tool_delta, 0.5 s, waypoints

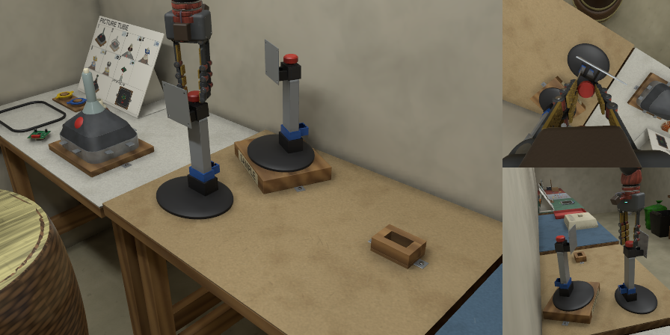R -147 439 1173, 0 100 0, -96 0 28, 38. Camera 717, -2 48 88, 100 3 0

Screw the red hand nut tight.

R500500501500500453503
